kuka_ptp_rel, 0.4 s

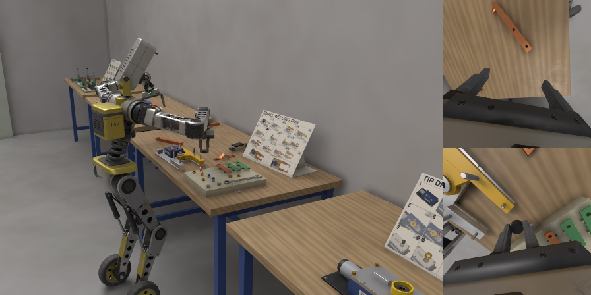R joints 70 77 -71 128 -94 92 -1, 336 -300 954, 1 0 -100, 78 -63 1, 25. L joints 101 78 -86 100 -80 90 -105, 434 383 1060, 19 -17 -97, -76 60 -26, 110. Torso joints 420. Base. Camera -953 -2074 1664, 59 75 -30, 78 -62 0

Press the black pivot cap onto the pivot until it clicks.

R: PTP_REL {A1 1.64, A2 -16.26, A3 0.24, A4 5.83, A5 -0.14, A6 6.12, A7 20.60}
R: GRIP(0.3)
